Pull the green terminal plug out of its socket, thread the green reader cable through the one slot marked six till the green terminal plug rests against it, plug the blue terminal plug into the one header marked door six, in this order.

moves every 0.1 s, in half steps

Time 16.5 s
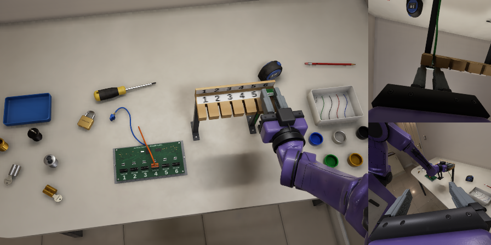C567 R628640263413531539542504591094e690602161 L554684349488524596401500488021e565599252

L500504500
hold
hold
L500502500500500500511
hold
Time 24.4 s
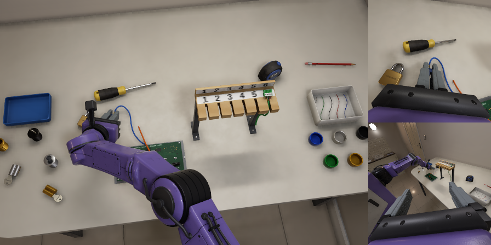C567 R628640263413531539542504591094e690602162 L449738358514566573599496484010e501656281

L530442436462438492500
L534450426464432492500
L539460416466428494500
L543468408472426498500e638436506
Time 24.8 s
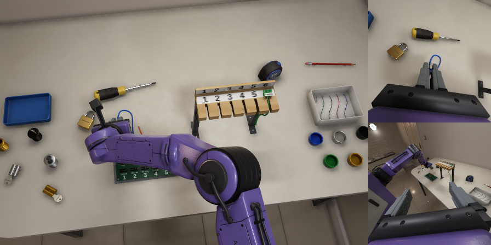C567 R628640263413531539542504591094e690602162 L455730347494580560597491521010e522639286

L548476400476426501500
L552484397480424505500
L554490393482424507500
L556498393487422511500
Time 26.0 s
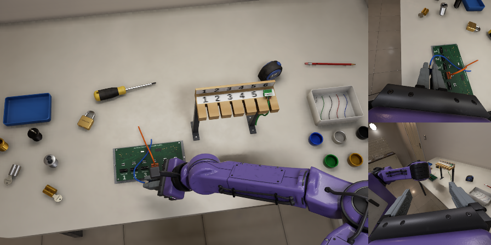C567 R628640263413531539542504591094e690602162 L478732302431572505512504599010e584655270

L524566455509466523500e537596452
L514560471505480512500e511552479
L507550484e498526496
L502530494
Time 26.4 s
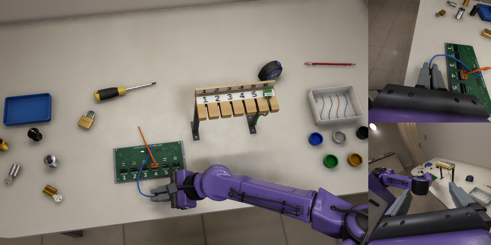C567 R628640263413531539542504591094e690602162 L481742296424565497496500600010e589668264

hold
hold
hold
L500500500
hold
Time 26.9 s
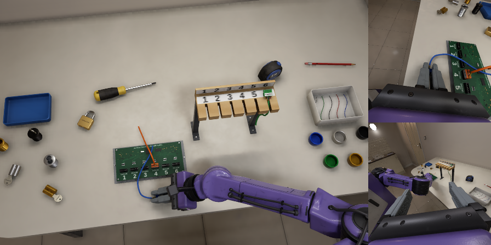C567 R628640263413531539542504591094e690602162 L481744296424565496495500600010e588668264

hold
L500502500e498496504
L500504500500500500514e498496504
Le498496504
hold
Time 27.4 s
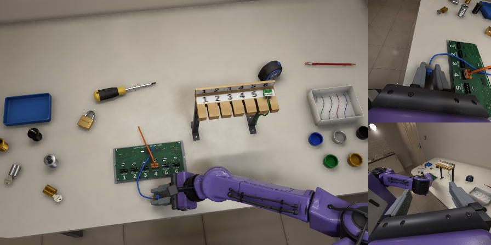C567 R628640263413531539542504591094e690602161 L481745296424565496495500600024e588668265

hold
L498498500501500490500
L496498500502500470500
L494498500503500448500
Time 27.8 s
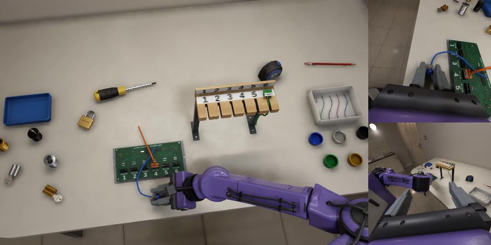C567 R628640263413531539542504591094e690602162 L481744296427568496495500600024e586663268

L498500500504500430500e310276602
L502504500504500420500
L506504498505500416500
L506504498505502414500
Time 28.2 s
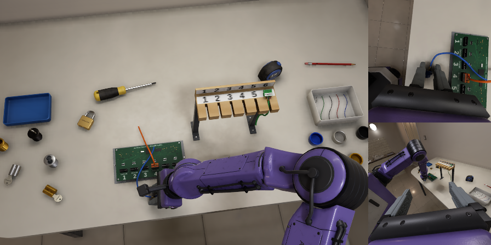C567 R628640263413531539542504591094e690602161 L480744296460592498495500600024e554629282

L504502498505502414500e287426482
L502502498505502414500
L498502498505500416500
L496502498504500422500
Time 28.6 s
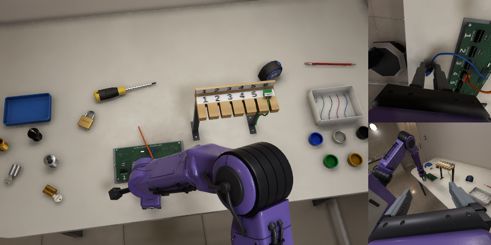C567 R628640263413531539542504591094e690602161 L481745296507600500496500600024e521621279

L496500498504500434500
L496498498503500450500
L498498498502500468500e456530496
hold
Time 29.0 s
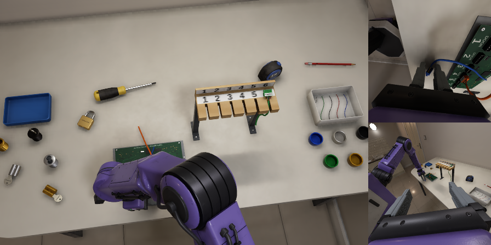C567 R628640263413531539542504591094e690602161 L481745296536593501497500600024e505626276

hold
hold
L500500502500500498500
hold
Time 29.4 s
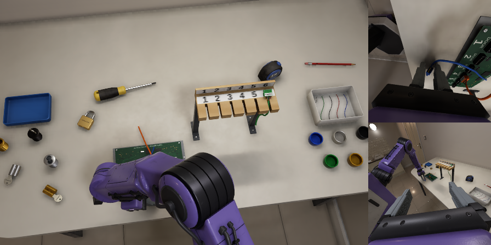C567 R628640263413531539542504591094e690602162 L481745296540592502496500600024e505627277

hold
hold
hold
L500502502500502502500
L500506506500506504500
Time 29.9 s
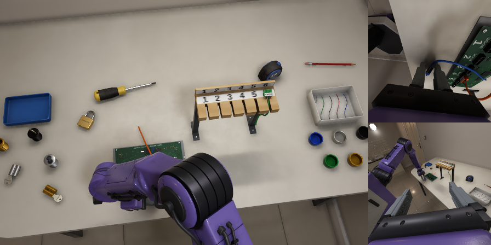C567 R628640263413531539542504591094e690602162 L480745296541591502497500600024e505627277

L499506510
L499506512
hold
L500502506
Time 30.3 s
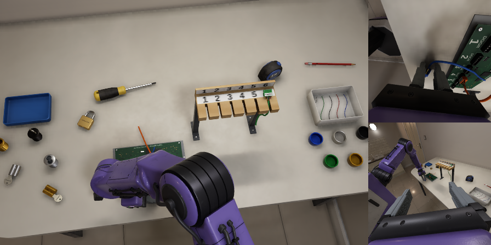C567 R628640263413531539542504591094e690602162 L480746298539592500499500600024e505628277

hold
L500500500500500500495
L500500500
hold
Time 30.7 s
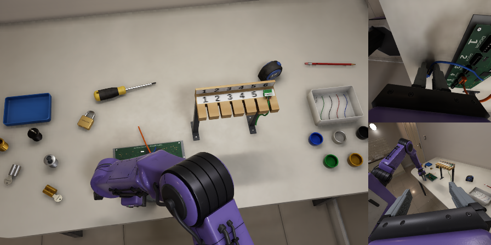C567 R628640263413531539542504591094e690602162 L480746298539592500499500600019e505629277

hold
L500500500500500502481
hold
hold
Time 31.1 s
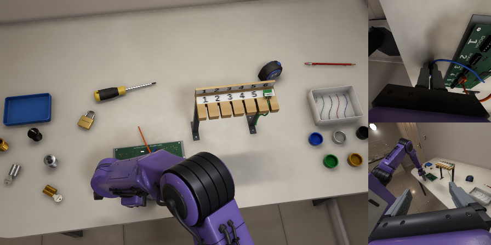C567 R628640263413531539542504591094e690602162 L480746298539592500499500600010e506628277

hold
hold
L504482502507498510500
L508464504517496525500
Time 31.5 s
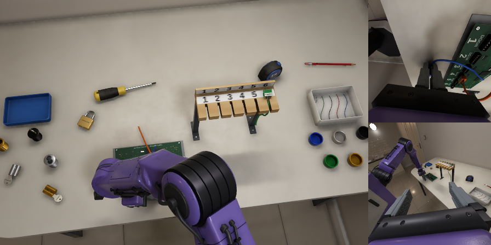C567 R628640263413531539542504591094e690602162 L480745298536593502499498600010e506628277

L514448509528492542500
L518442509533490554500
L521446511531488558500
L521454513527488558500e531410438
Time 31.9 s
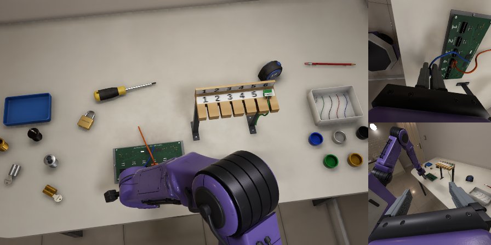C567 R628640263413531539542504591094e690602162 L484736301508597521497479598010e517612273

L521462511519488553500e544434456
L519470513513488549500e608476498
L519476513507490546500e673514531
L523482519507490546500e702546539
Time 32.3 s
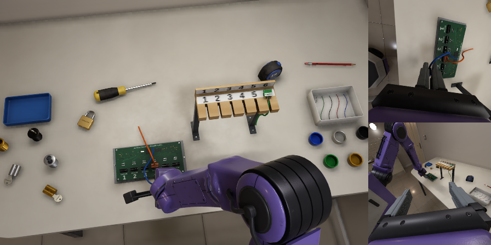C567 R628640263413531539542504591094e690602162 L486731303480594528498471596010e531606270

L528484530505490552500e713568522
L532486538501486560500e708582499
L534490544492482568500
L533496548484480569500
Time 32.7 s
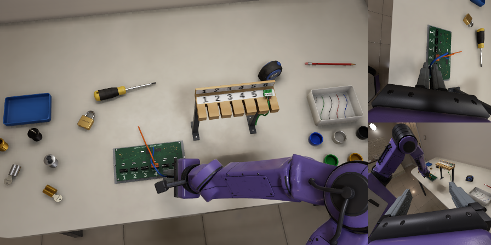C567 R628640263413531539542504591094e690602162 L491729309448582525500471596010e563617271

L529504550476478569500
L523510549468476566500
L516516545465474562500
L510520539461474556500
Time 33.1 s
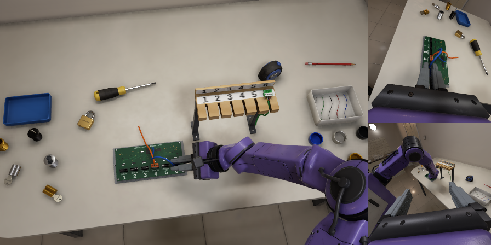C567 R628640263413531539542504591094e690602161 L495731317420560504495487599010e569628275

L504524528468478542500
L499526522476486529500
L497522514485492517500
L496514508
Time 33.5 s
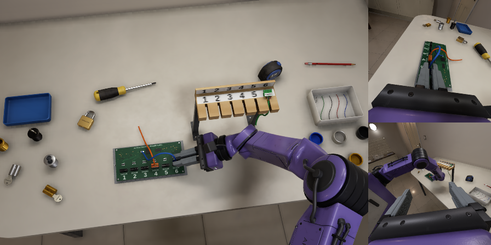C567 R628640263413531539542504591094e690602161 L495735320411545489488499599010e566642281

hold
hold
hold
L498504502
L498506502500500502500
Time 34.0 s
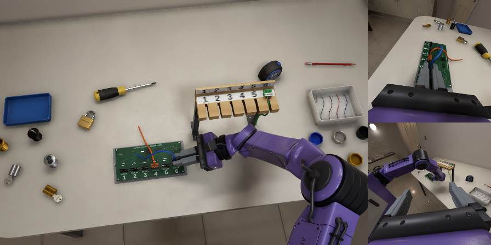C567 R628640263413531539542504591094e690602162 L495736321411544489487500599010e566644281

L498508502
L500506500
hold
hold
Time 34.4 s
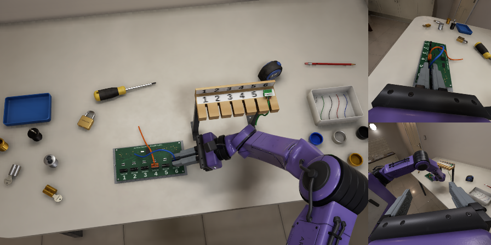C567 R628640263413531539542504591094e690602162 L495737321411544489487500599010e566646282

hold
L500500498
L500498498500500498500
L500502498
L500504498
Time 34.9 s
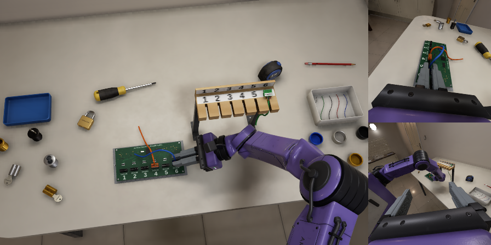C567 R628640263413531539542504591094e690602162 L495737321411544489487500599010e566645282

L500508498
L500510500
L498512498
L496514498
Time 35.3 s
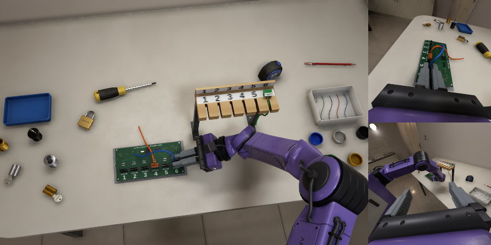C567 R628640263413531539542504591094e690602162 L495738321411544489488500599010e566646282

L496514498
hold
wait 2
L498508498
L500504500
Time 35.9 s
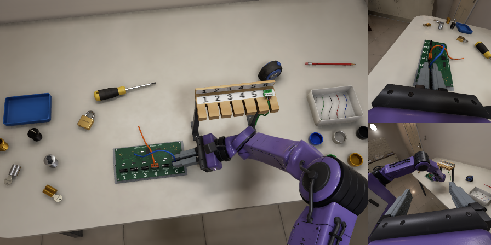C567 R629640263413531539542504591094e690602162 L495738321411543489488500599010e566647282

L502504500
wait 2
L504504498
L502506498
L500508498
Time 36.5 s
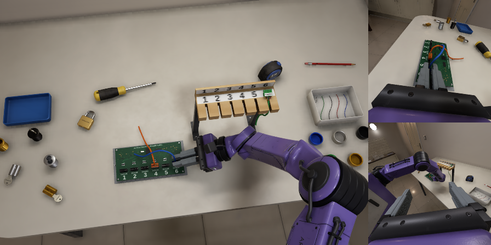C567 R628640263413531539542504591094e690602162 L495738321411544489488500599010e566646282

hold
L498508498
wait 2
L500504498
L500500498500498500500
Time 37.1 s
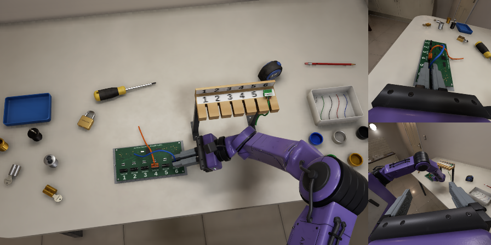C567 R628640263413531539542504591094e690602161 L495738321411543489488500599010e566647282

L502496500498498506500
L502494500497500514500
L502494500497500514500
L500496500
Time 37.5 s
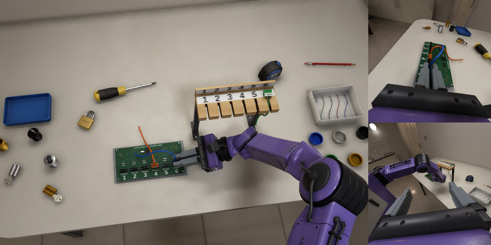C567 R628640263413531539542504591094e690602162 L495738321408538488487500599010e567649281

L500500500
L498504500
L496508498500500502500
L494512498
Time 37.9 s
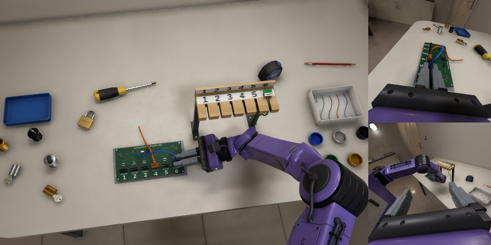C567 R628640263413531539542504591094e690602162 L495738321408537488487500599010e567650281

L494514498
hold
hold
hold
L492516500
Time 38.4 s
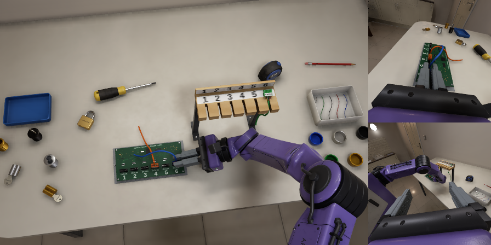C567 R629640263413531539542504591094e690602162 L495738321407536488487500599010e567651281

L492520500500500496500
L492522500500500494500
L492524500
hold
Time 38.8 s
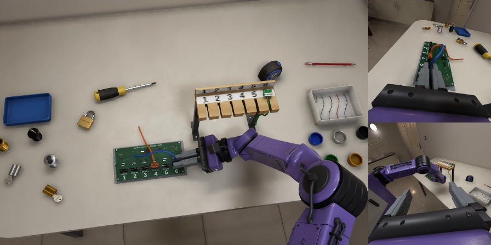C567 R629640263413531539542504591094e690602162 L495739321408537488488500599010e567652282

hold
hold
L492518498
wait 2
L496508500
L500500500
L500498500
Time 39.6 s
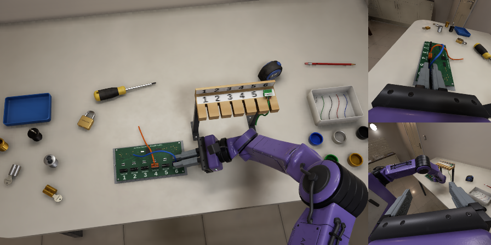C567 R629640263413531539542504591094e690602162 L495739321408538489488500599010e567651282

hold
L500498498
hold
hold
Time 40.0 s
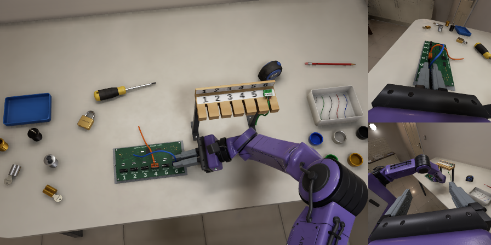C567 R628640263413531539542504591094e690602162 L495739321408539488488500599010e567650281

hold
L500498498500500500510
L502498500500500498516
L514490501500508494500
L526480501499518490506
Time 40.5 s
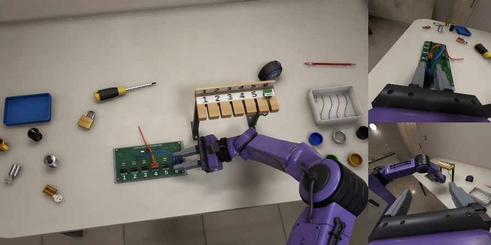C567 R628640263413531539542504591094e690602161 L496738321409539489488500599026e567649281

L534464496499534486500
L539450488499548484509
L538436470499560486500
L534434456499564488500e585418405
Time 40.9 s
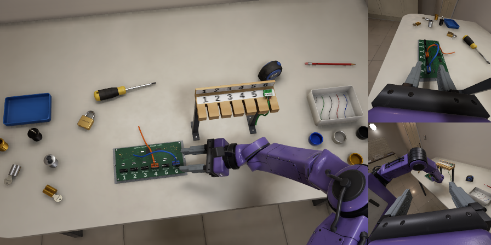C567 R628640263413531539542504591094e690602162 L502732320412547510512501599041e577637273

L522450459498548492500e548434433
Le493442478
Le453450515
L498502500e430454532
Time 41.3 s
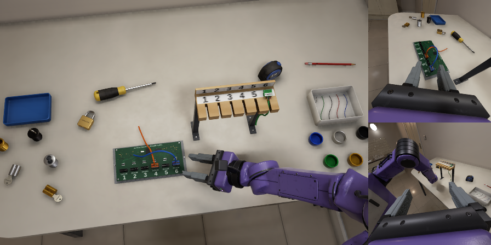C567 R629640263413531539542504591094e690602162 L505725314418550528532500595041e580627266

L500500500500502500504e426458532
L504490492500510498500e451460511
L511480485500520498500e489464485
L509480484500520498500
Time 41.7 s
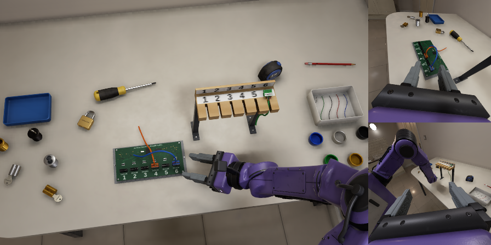C567 R628640263413531539542504591094e690602162 L505724313420550531537500593045e571620269

L507488488
hold
hold
hold
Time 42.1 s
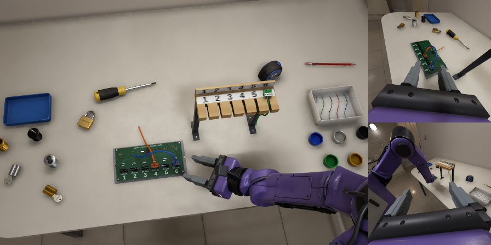C567 R628640263413531539542504591094e690602161 L506723312422551536542500591045e573619266

hold
hold
hold
hold
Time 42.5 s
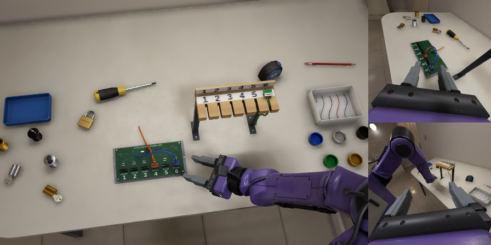C567 R628640263413531539542504591094e690602161 L506723312422551536542500591045e573619266

hold
hold
hold
hold
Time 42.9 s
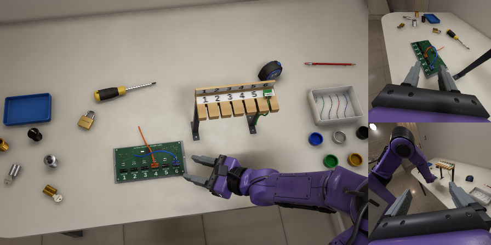C567 R628640263413531539542504591094e690602161 L506723312422551536542500591045e573619266

hold
hold
